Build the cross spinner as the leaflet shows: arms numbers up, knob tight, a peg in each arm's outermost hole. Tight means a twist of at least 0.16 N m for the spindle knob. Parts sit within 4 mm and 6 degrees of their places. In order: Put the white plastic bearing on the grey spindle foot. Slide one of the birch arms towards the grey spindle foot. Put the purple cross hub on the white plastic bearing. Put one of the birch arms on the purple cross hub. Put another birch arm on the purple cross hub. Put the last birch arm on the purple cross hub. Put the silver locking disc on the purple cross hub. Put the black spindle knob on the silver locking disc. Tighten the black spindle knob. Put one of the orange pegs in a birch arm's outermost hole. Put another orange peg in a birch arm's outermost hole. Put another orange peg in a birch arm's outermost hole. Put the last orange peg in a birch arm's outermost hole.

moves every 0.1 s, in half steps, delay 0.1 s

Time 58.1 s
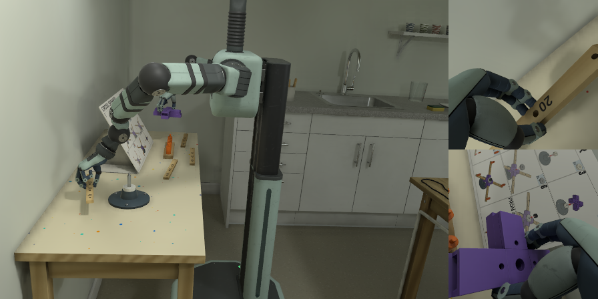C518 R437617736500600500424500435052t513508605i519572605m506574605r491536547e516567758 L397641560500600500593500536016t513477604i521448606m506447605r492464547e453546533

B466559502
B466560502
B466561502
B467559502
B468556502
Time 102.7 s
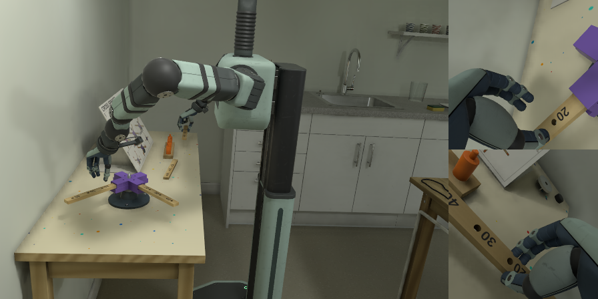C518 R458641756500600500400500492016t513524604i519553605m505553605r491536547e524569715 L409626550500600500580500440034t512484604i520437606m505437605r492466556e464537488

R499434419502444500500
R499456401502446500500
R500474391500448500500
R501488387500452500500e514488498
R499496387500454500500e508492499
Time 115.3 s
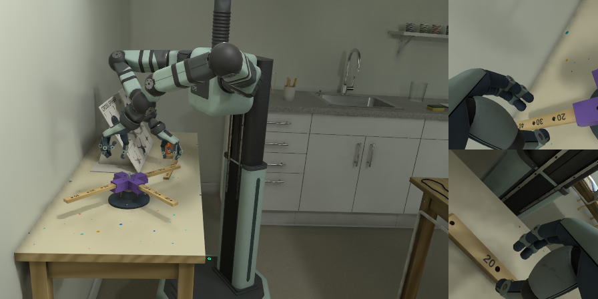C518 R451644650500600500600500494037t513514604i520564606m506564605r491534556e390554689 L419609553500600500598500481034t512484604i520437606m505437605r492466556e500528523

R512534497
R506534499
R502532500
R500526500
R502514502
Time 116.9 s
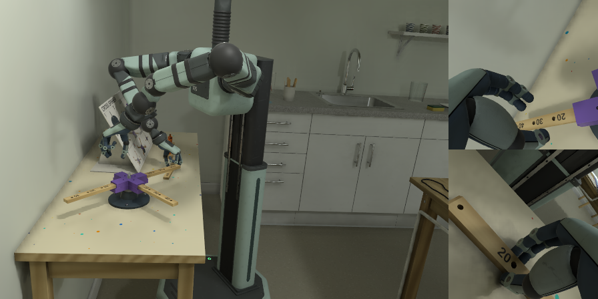C518 R453654650500600500600500493019t513523604i520554606m505554605r491534556e390561685 L419609553500600500598500481034t512484604i520437606m505437605r492466556e500528523

R500486502t503529488i498485495
R502472502t504529487m500486494r500500498
R502458502i497484494r500500498
R502462502m499486494r500500498e499478512
R502480500t504527489r500500498
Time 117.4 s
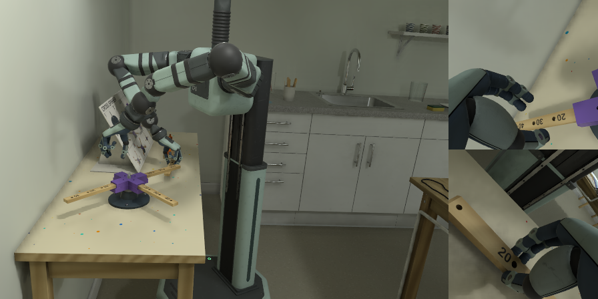C518 R453649650499600500600501493016t513525604i520553605m506554605r491534552e390557686 L419609553500600500598500481034t512484604i520437606m505437605r492466556e500528523

Rt503526489i498485495m498487494r500501498
hold
Rt502524490i499486495m500488495r500501498
Rt502523491m500489495r500501498
Ri499487495
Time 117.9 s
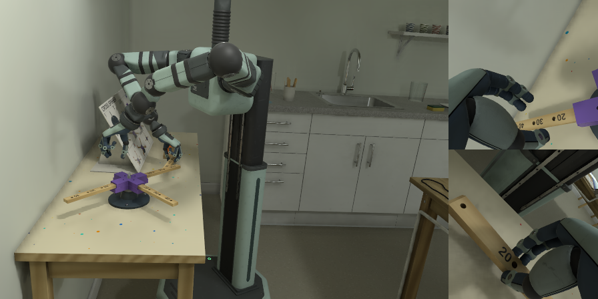C518 R453646649500600500600500493016t513525604i519554606m504553605r491535549e390556687 L419609553500600500598500481034t512484604i520437606m505437605r492466556e500528523

R504500500t502522492r500501499
Ri498488496m500490496
hold
hold
R485482488500516500500t502523491i499487496m500489495
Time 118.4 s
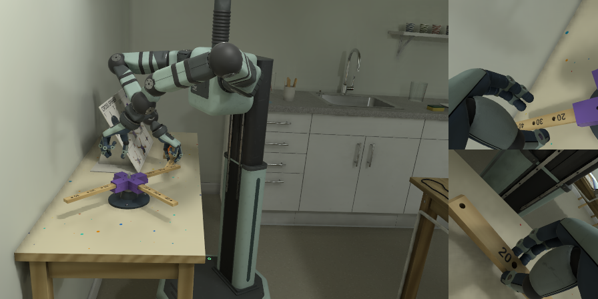C518 R453646649500600500600500493016t513524604i519554605m505553605r491536547e390556686 L419609553500600500598500481034t512484604i520437606m505437605r492466556e500528523

R471462475498534500500
R460450463498548500500t502524490
R452444458500556500500
R453444454500558498500
R458448449500558500500t502523491e508482539
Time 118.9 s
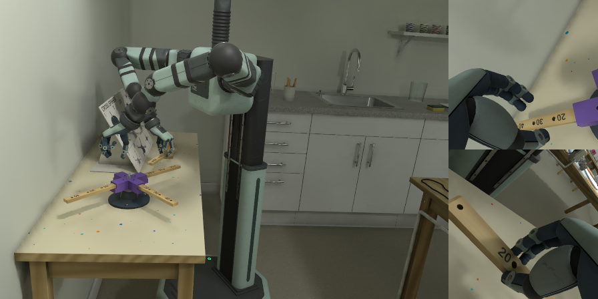C518 R444637642500600500592500460016t512525604i521553606m505554605r491536547e391549697 L419609554500600500598500481034t512484604i520437606m505437605r492466556e500528523

R469456440500558500500
R479468433500560500500
R486482426498560500500
R485494424498558500500
R469498434500558500500
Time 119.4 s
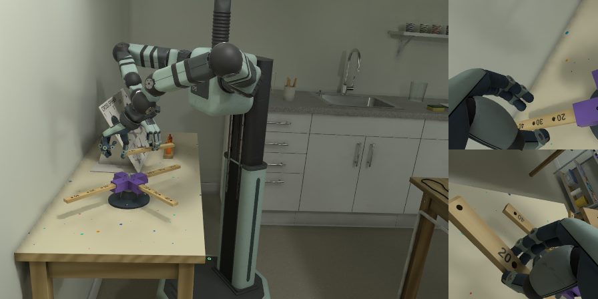C518 R436627624500600500557500418016t512525604i521553606m505554605r491536547e391546698 L419609554500600500598500481034t512484604i520437606m505437605r492466556e500528523

R450498444500560500500
R433498456498560500500e498504486
R422498461498560502500t503522492e498504486
R418498464500558502500e499496478
R418498462500558500500e496496465
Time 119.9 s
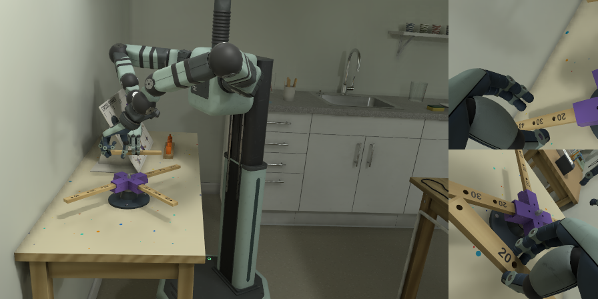C518 R421627609500600500504500400016t512525604i521553606m505554605r491536547e390546690 L419609554500600500598500481034t512484604i520437606m505437605r492466556e500528523

R420498461498560500500e497498459
R422500461498560500500e499496452
R429510468500558500500e499502441
R443520473500554500500e501514442
R468536484500538502500
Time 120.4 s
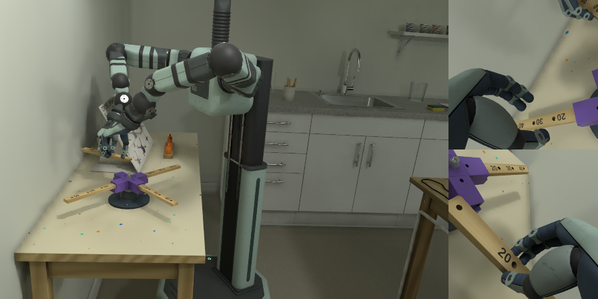C518 R399628599501600500451500413016t512524604i521553606m505554605r491536547e390546679 L419609553500600500598500481034t512484604i520437606m505437605r492466556e500528523

R490548497500520502500
R502534504
hold
hold
R502498502
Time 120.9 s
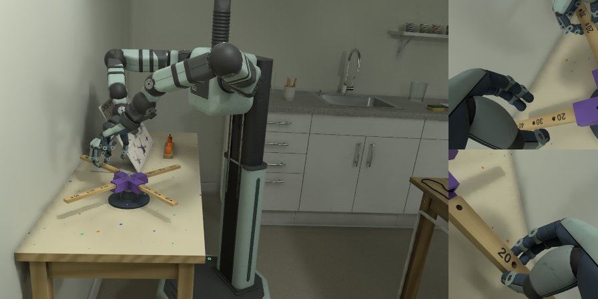C518 R395636597500600500435500424016t512524604i521553606m505554605r491536547e390551672 L419609553500600500598500481034t512484604i520437606m505437605r492466556e500528523

R502498500
R502498496502502502500
R503498494502504504500
R503498494504504504500
R504500496504504504500
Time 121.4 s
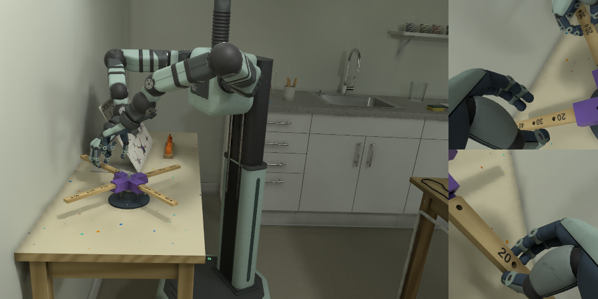C518 R395636596498600501434499425016t512524604i521553606m505554605r491536547e391551670 L419609553500600500598500481034t512484604i520437606m505437605r492466556e500528523

R504502496
R504506498
R502506500
R502506500
R504502498
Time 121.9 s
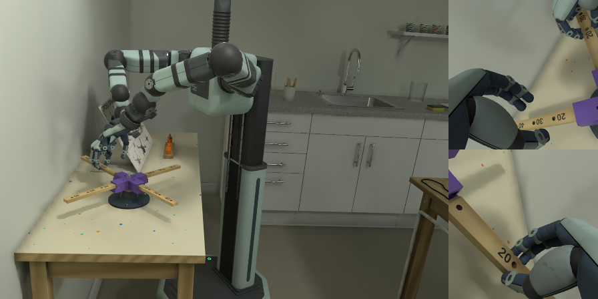C518 R395638595497600502433499426016t512524604i521553606m505554605r491536547e391551667 L419609553500600500598500481034t512484604i520437606m505437605r492466556e500528523

R508500497
R511496495
R511496495
hold
Rt504522492
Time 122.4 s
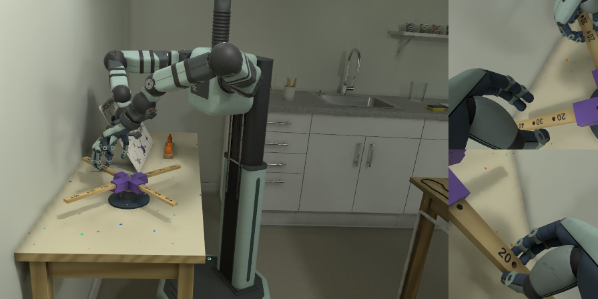C518 R397638593497600502433499426016t512524604i521553606m505554605r491536547e392552665 L419609553500600500598500481034t512484604i520437606m505437605r492466556e500528523

hold
hold
hold
R509498493
R518498486500498498500
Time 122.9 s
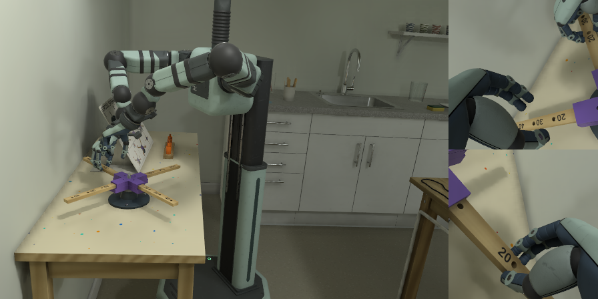C518 R397638593497600502433499426016t513524604i521553606m505553605r491536547e392552665 L419609553500600500598500481034t512484604i520437606m505437605r492466556e500528523

R524498481
R526498481e509508473
R526498483e509510475
R522498484e507508477
R515498488
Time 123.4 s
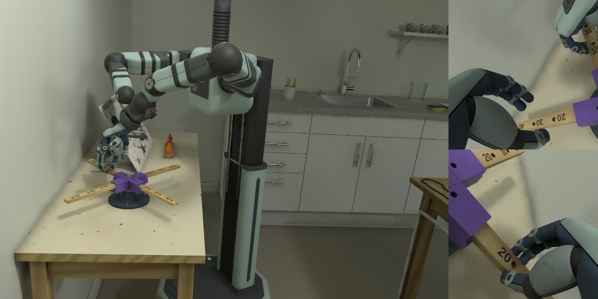C518 R404637588498600502434500425016t513524604i521553606m505553605r491536547e394553658 L419609553500600500598500481034t512484604i520437606m505437605r492466556e500528523

R513498491
R508498497
hold
hold
hold
Rt502512497i499494498m500495498
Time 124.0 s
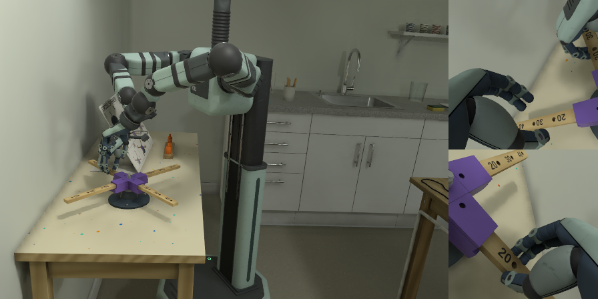C518 R405637586497600502434500425016t513524604i521553606m505553605r491536547e395553655 L419609553500600500598500481034t512484604i520437606m505437605r492466556e500528523

Rt501500500i500499500m500499500
Rt500499500i500501500m500501500
hold
Rt500500499i500501500m500501500
Ri500501500m500501500
Rt500496500i500505500m500505500
